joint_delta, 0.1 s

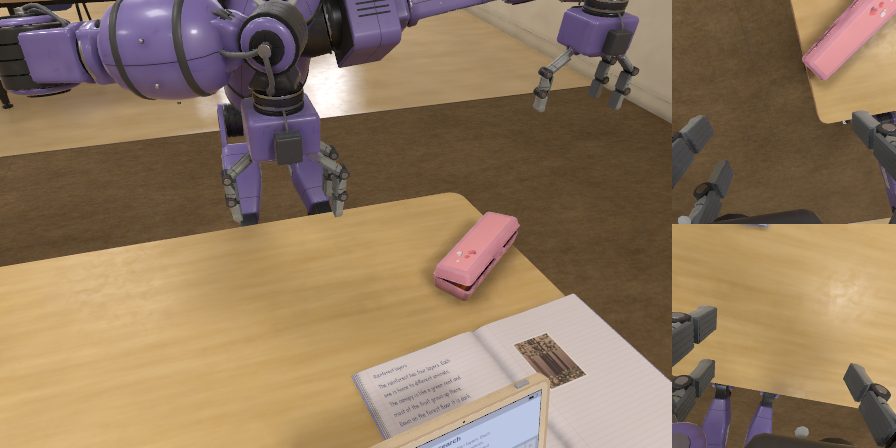R joints 130 65 -72 101 101 -97 67, 609 -78 249, 0 0 -100, 0 -100 0, 128. L joints -16 103 73 96 103 -105 17, 495 484 296, 0 0 -100, 0 -100 0, 128. Torso joints 223. Camera 1172 -168 672, -75 22 -62, 28 96 1

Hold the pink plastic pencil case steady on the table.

L500500500500500500500460
